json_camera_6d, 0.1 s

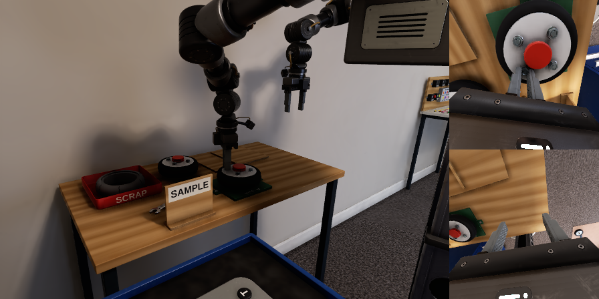R 277 -165 1145, -1 95 30, 80 -17 57, 70. L 7 53 958, -1 95 30, 20 30 -93, 13. Base. Camera 1255, 1 -95 -30
{"right": {"position": [0.277, -0.165, 1.145], "rotation": [-0.595, -0.250, 0.763, 0.803, -0.173, 0.570], "gripper": 0.070}, "left": {"position": [0.007, 0.053, 0.958], "rotation": [0.980, -0.056, 0.192, 0.200, 0.297, -0.934], "gripper": 0.013}, "base": [0.000, 0.000, 0.000]}

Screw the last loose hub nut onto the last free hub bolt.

{"right": {"position": [0.278, -0.165, 1.145], "rotation": [-0.596, -0.250, 0.763, 0.803, -0.173, 0.570], "gripper": 0.070}, "left": {"position": [0.008, 0.053, 0.960], "rotation": [0.943, 0.106, -0.316, -0.333, 0.280, -0.900], "gripper": 0.010}, "base": [0.000, 0.000, 0.000]}
